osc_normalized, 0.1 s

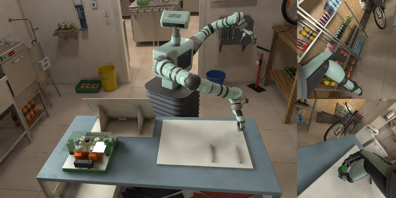R 593 -196 51, 0 0 -100, 65 -76 0, 18, tips 13 24 104, 20 55 105, 5 54 105. L 360 472 329, 0 0 -100, -100 0 0, 81, tips 13 10 103, 18 -89 104, 3 -89 105. Base. Camera 942 -1367 1003, -57 63 -53, 77 63 -9

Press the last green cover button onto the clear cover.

[0.003, -0.003, 0.069, 0.000, 0.000, 0.000, 0.93, 0.001, 0.007, -0.004, 0.000, 0.000, 0.000, 0.000, 0.000, 0.000, 0.000, 0.000, 0.000, 0.000, 0.000, 0.000, -1.00, 0.000, 0.000, 0.000, 0.000, 0.000, 0.000, 0.000, 0.000, 0.000, 0.000, 0.000, 0.000]
